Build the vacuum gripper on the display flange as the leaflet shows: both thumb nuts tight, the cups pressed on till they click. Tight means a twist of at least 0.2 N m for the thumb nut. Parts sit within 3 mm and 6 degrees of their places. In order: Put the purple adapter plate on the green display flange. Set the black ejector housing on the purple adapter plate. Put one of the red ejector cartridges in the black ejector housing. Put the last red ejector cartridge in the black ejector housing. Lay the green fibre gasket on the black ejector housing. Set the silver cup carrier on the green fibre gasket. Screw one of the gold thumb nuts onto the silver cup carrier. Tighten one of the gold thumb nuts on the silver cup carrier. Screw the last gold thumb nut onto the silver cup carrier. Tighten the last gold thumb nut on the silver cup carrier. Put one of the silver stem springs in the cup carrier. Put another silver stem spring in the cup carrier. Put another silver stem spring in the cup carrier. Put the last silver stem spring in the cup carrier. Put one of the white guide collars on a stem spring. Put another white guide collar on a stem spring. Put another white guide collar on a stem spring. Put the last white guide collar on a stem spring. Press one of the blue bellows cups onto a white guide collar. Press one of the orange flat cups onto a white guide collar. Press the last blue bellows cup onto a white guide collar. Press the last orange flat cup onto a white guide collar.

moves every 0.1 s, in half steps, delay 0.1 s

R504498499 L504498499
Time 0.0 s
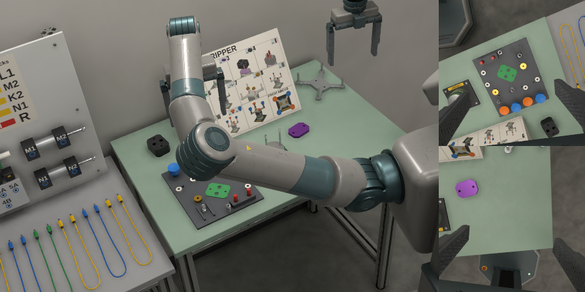C542 R573770631500600500597500523128e656716617 L458755555500600500403500477128e470711474

B501505500
B504517500
B507532499
L490504497 B509542499
B510545500
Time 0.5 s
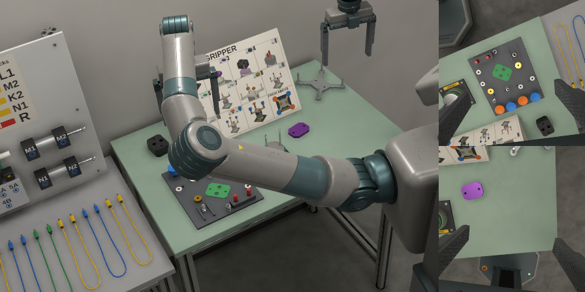C542 R566770631499600500597501522128e650716617 L451754556499600500403499477128e464711475

B509540500
B506527500
hold
hold
hold
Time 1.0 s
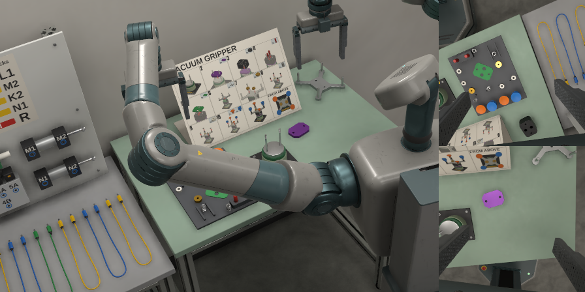C542 R549770631501600500597499523128e634716616 L434755555501600500403501477128e447711474

hold
hold
hold
hold
hold
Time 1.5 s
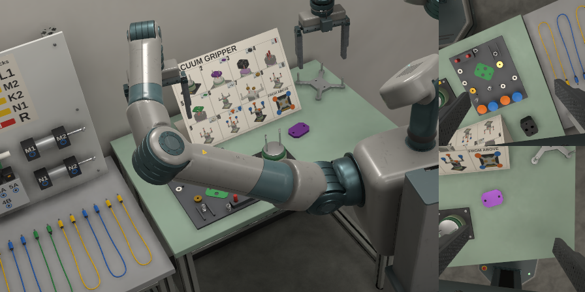C542 R549771631501600500597500523128e633716616 L434755555500600500403500477128e447711474

hold
hold
hold
hold
hold
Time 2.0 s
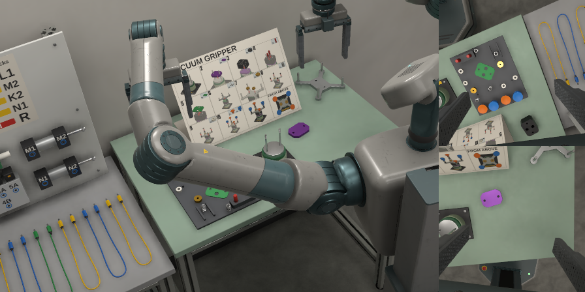C542 R550770631500600500597500523128e634716616 L435755555500600500403500477128e448711474

B500500502
B500500514
B500500532
B500500546
B500500549
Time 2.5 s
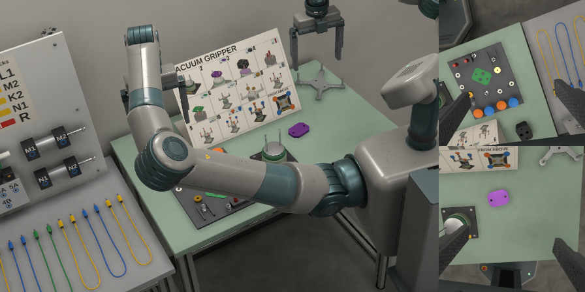C542 R543770629500600500596500528128e629716618 L432754546500600500404500472128e449711468

B500500541
B500500525
hold
hold
hold
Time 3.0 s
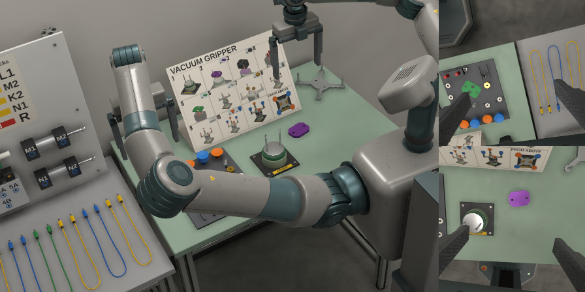C542 R530770622500600500593500537128e614716621 L428755530500600500407500462128e453711451

hold
hold
hold
hold
hold
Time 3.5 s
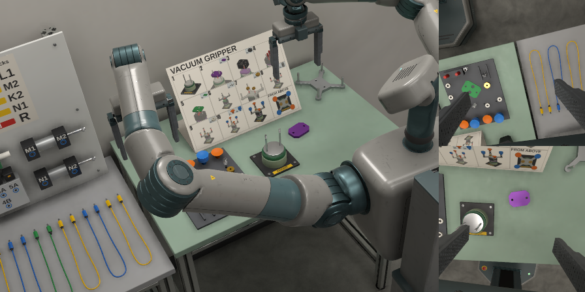C542 R530770622500600500593500537128e614716621 L428755530500600500407500462128e453711452

R503524503500496500500
R503552508500492500460
R503590516500488500460
R505612521501486502468
R506628523501484502500e505570539
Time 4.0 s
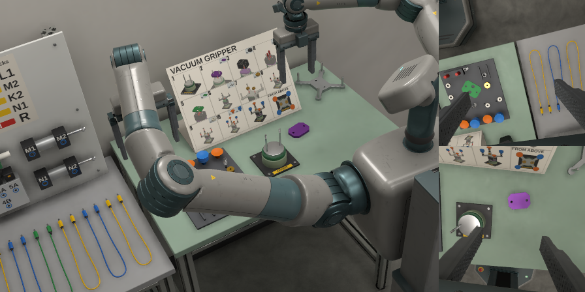C542 R530779624500600500591500541088e615720623 L428755530500600500407500462128e453711452

R506634523501482502500e504572535
R506636523500482500500e500574532
R506638523500482500500
R506638523500482500500
R504636524501482502500
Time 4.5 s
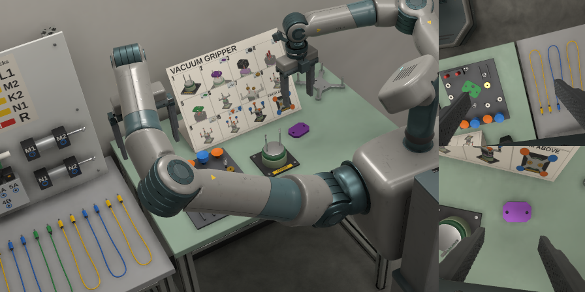C542 R531807629500600500585500552082e616734630 L428755530500600500407500462128e453711452

R506634523501482502500
R505626521501484502500
R505604515500488500500e491562511
R503578509
R503546503
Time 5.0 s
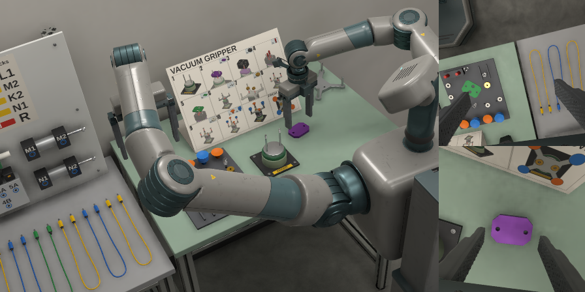C542 R531832634500600500579500561082e616750635 L428755530500600500407500462128e453711452

R503524501
hold
hold
hold
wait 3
R503494497
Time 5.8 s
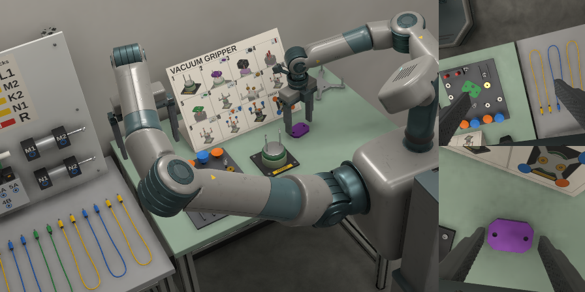C542 R531837634500600500579500562082e615754635 L428755530500600500407500462128e453711452

hold
hold
R504498499
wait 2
R501510497
R501520496501498502500
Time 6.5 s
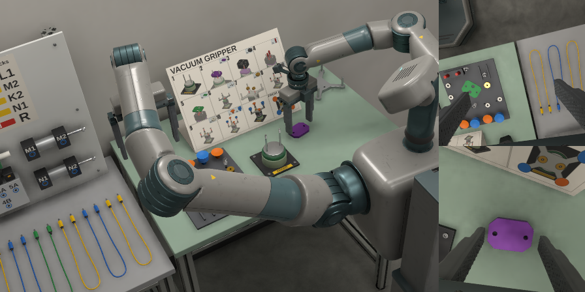C542 R531836634500600500579500562082e615753635 L428755530500600500407500462128e453711452

R501528496
R501524497
R502516499
hold
hold
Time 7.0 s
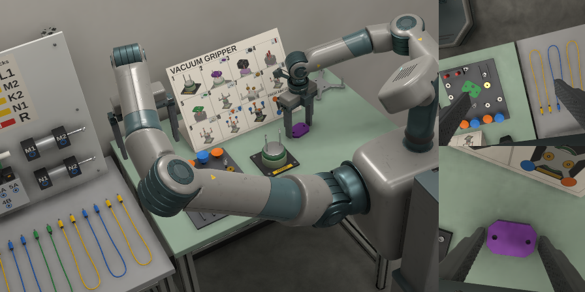C542 R531841633500600500578500562082e615756636 L428755530500600500407500462128e453711452

hold
R502498499500500500460
R502498499500500500460
R502498499500500500460
R504498499500500500490
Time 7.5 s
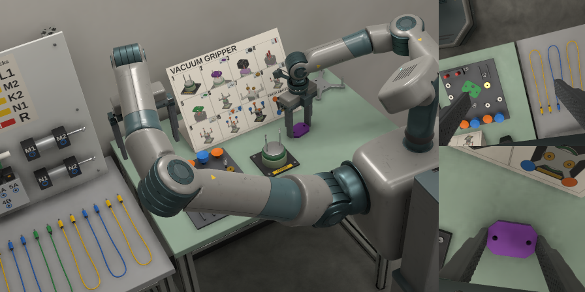C542 R531841634500600500578500562072e615756636 L428755530500600500407500462128e453711452

R504482499500500500490
R501454497500500500490
R494420489500502500500
R485390474500506500500
R473376452500510500500e470426474
R459378432500516500500e457422466
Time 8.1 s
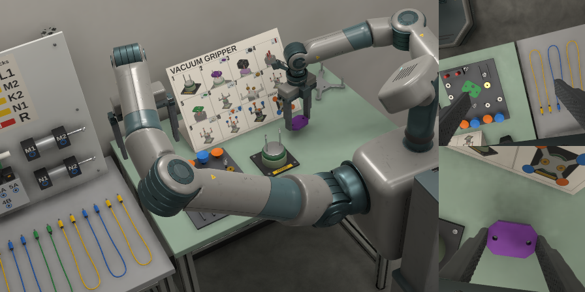C542 R530829632500600500579500561072e615751635 L428755530500600500407500462128e453711452

R450388416500520500500
R443398410500524500500
R448412416500522500500
R457430430500518500500
R472452450500512500500
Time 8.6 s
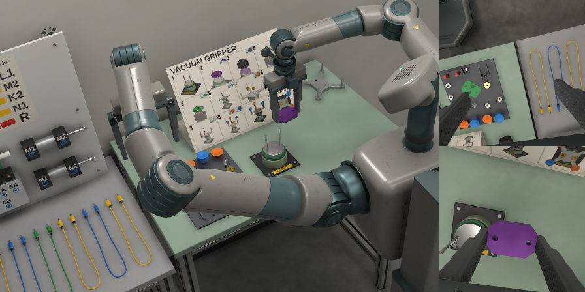C542 R519808616500600501587500549072e605736627 L428755530500600500407500462128e453711452

R486472471
hold
hold
hold
hold
R491498480
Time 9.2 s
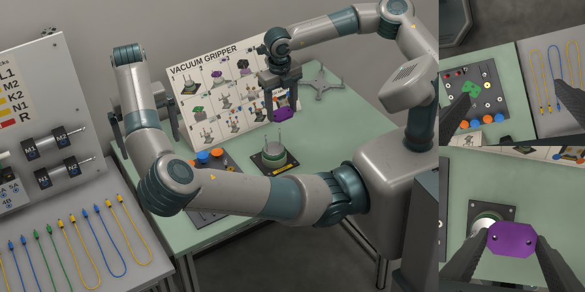C542 R516804611500600500589500546072e601732624 L428755530500600500407500462128e453711452

R477500459
R462502439
R458502432
R465506442
R477512459
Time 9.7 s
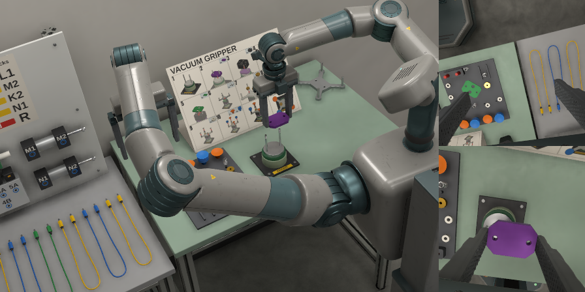C542 R511804603500600500589500546072e595732620 L428755530500600500407500462128e453711452

R490516478
R497518491
R501518496498500501500
R501518497e494508500
R504530499
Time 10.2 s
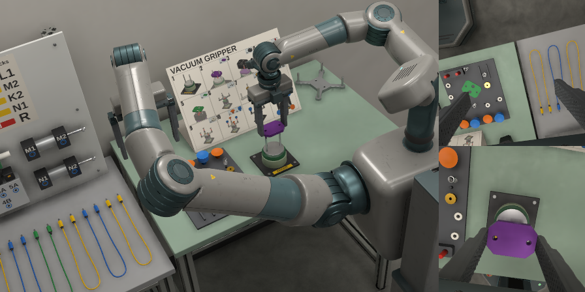C542 R508807598500600500589500546072e591734619 L428755530500600500407500462128e453711452

R504542499
R504554499
R502560499
R501562497
R501560497
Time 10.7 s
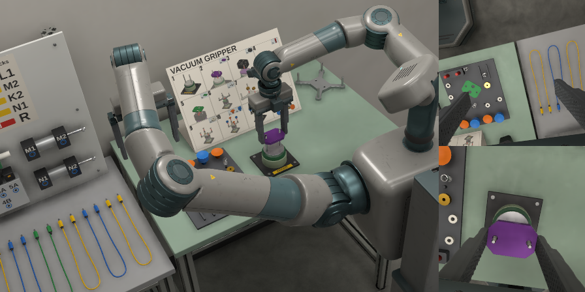C542 R508816598500600500589500546072e590738620 L428755530500600500407500462128e453711452

R504550499
R504536499
R504520499
hold
hold
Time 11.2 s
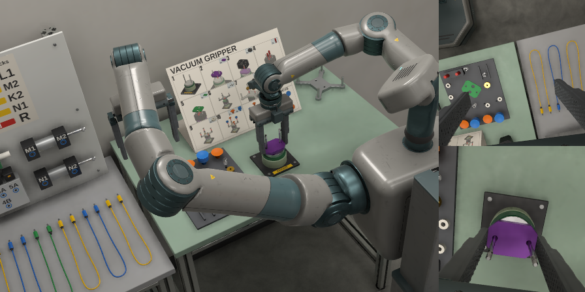C542 R508826598500600500589500546072e589744621 L428755530500600500407500462128e453711452

hold
R502500499500500500510
R502500499500500500508
hold
hold
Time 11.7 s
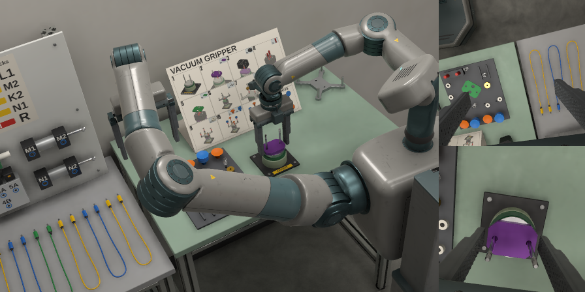C542 R508826598500600500589500546081e589744621 L428755530500600500407500462128e453711452

R504482499
R504456499
R504422499
R504390499e507442483
R512376511500506500500e518432483
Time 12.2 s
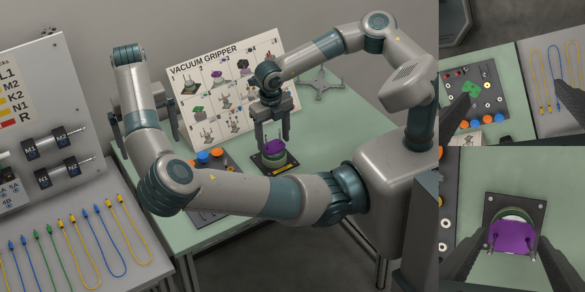C542 R508821599500600500589500546080e589741621 L428755530500600500407500462128e453711452

R528378531500514500500
R547410558500528500500
R567460583500542500500
R579504600500552500506
R582534609500556500500
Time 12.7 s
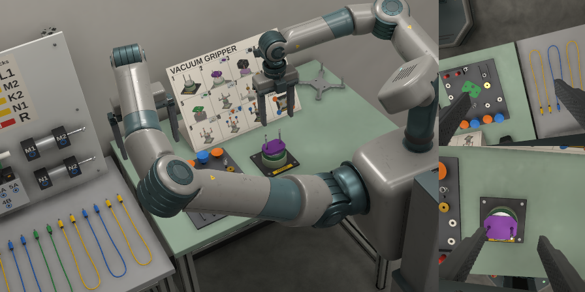C542 R513801606500600500594500534080e598730621 L428755530500600500407500462128e453711452

R583546611500556500500
R579548612500556500500e570524537
R575548614500556500500e566524532
R572546617500556500500
R569544620500556500500
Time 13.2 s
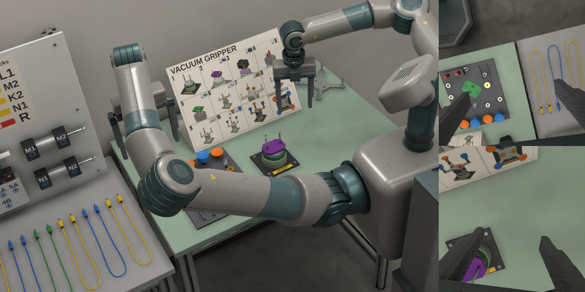C542 R529810628500600500600500496086e614733630 L428755530500600500407500462128e453711452

R564542624500554500500
R561540627500554500500
R555540629502554499500
R553538630502554499500
R551538630502554499500
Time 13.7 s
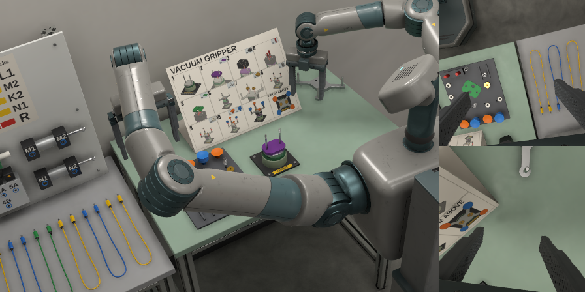C542 R541818653499600499591500459086e624740635 L428755530500600500407500462128e453711452

R550538631502554499500
R550538631502554499500e483540506
R549536629502554499500
R548534625503552501500
R539536607503544501500
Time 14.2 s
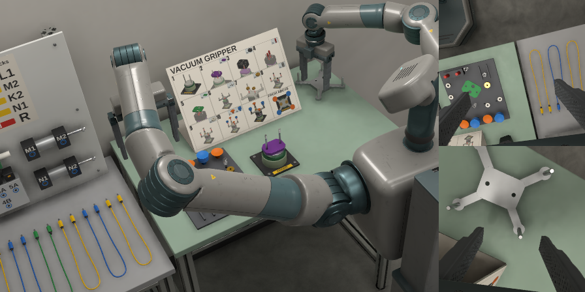C542 R551827680500600499569499428086e624749637 L428755530500600500407500462128e453711452

R528540575503532501500
R517536543502518499500
R508524516
R504510505
hold
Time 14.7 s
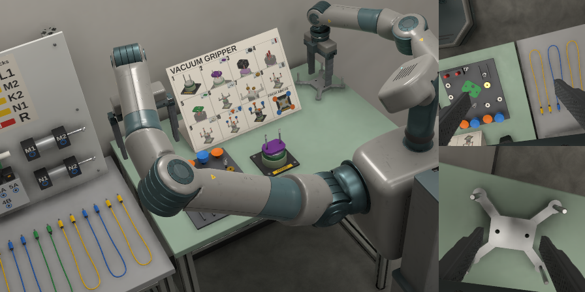C542 R556834695500600499552499415086e618757637 L428755530500600500407500462128e453711451

R502500499
hold
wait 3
L503498497
L501500496502498499500
L497504492
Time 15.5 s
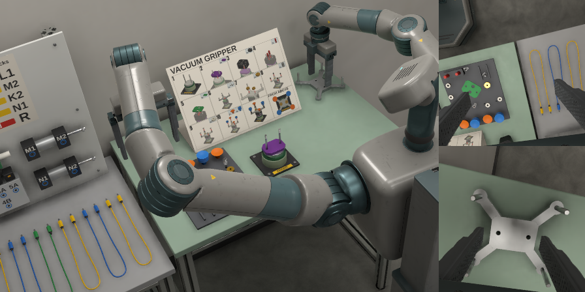C542 R556835695500600500552500415086e618757637 L428755530500600500407500462128e453711451

L492506490503496497500
L489510487505496496500
L486514484506494494500e489524487
L485520480508494493500e489530481
L481524477509492490500e486536479
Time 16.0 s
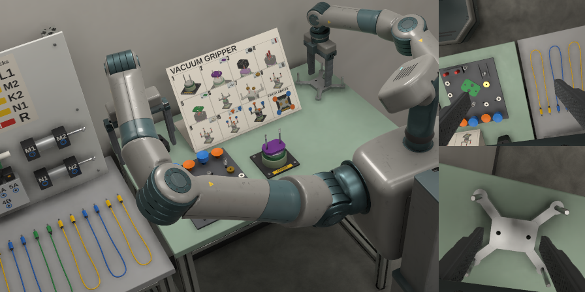C542 R556834695500600500552500415086e618757637 L425757528503600503409504460128e451715449

L480530477509492490500e484544478
L476534479511492488500e482550479
L476540481511492488500
L475546483513490487500
L476552487512492485500
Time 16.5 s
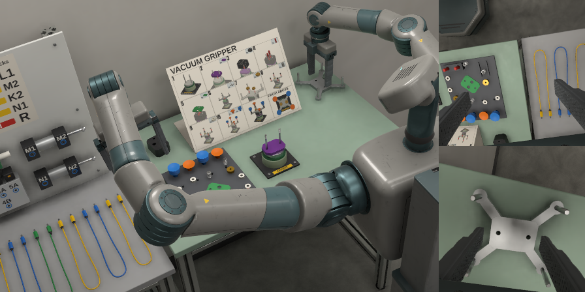C542 R556835695500600500552500415086e618758637 L420764524511599511412514455128e448724444

L478556493514492485500
L480560498513494483500
L484566508513494483500e470584498
L486568515512496481500e467588507
L490572527512498481500e465590516
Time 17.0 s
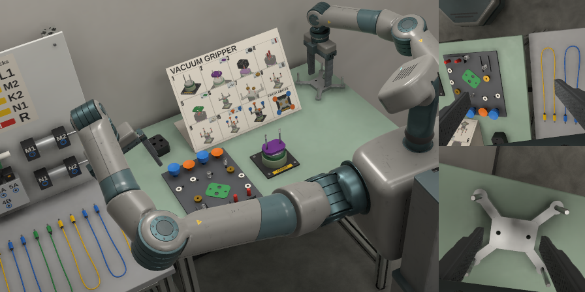C542 R556834695500600500552500415086e618758637 L416776523521595521417529453128e444739440

L493572536512500481500e463592528
L499570547511502482500e462590538
L505568558511504483500e461592547
L509564569509506484500e465584557
L515560580510508486500e463578566
